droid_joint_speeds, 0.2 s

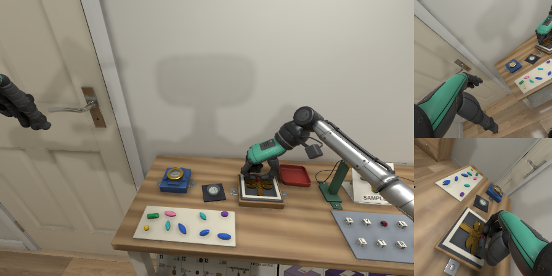R joints 74 25 -48 63 87 -85 -62, 609 -109 27, 0 -1 -100, 2 100 -1, 5, tips 18 33 107, 18 62 108, 6 44 71, -10 42 62, -21 39 57. L joints 106 89 -49 131 95 -97 42, 380 300 297, 0 0 -100, -100 0 0, 96, tips 15 12 123, 21 -106 124, 4 -106 125, -13 -107 122, -28 -104 102. Torso joints 187. Base. Camera 182 7 434, 85 7 -52, 7 -100 -1

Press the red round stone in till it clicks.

[0.05, -0.01, 0.01, -0.02, 0.00, -0.04, 0.01, 1.00, 0.000, 0.017, 0.000, 0.004, -0.021, 0.000, 0.000, 0.000, 0.005, 0.000, -0.010, 0.017, -0.001, -0.002, 0.006, 0.00, 0.00, 0.00, 0.00, 0.00, 0.00, 0.00, 0.00, 0.000, 0.000, 0.000, 0.000, 0.000, 0.000, 0.000, 0.000, 0.000, 0.000, 0.000, 0.000, 0.000, 0.000, 0.000, 0.000, 0.000, 0.000, 0.00]
